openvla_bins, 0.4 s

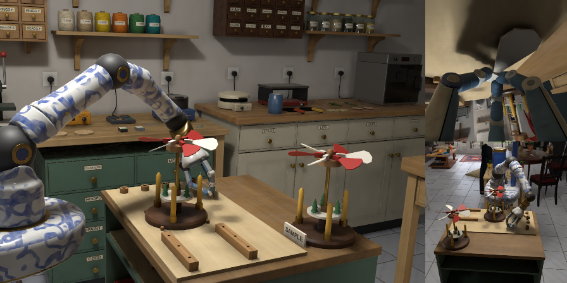R -9 151 1509, 43 88 -18, 90 -42 11, 5, tips 0 -15 146, 4 6 145, -7 6 143. Base. Camera 519, 4 -97 -22

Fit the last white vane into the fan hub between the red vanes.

127 117 125 128 128 128 0 128 128 128 128 128 128 128 128 128 128 128 128
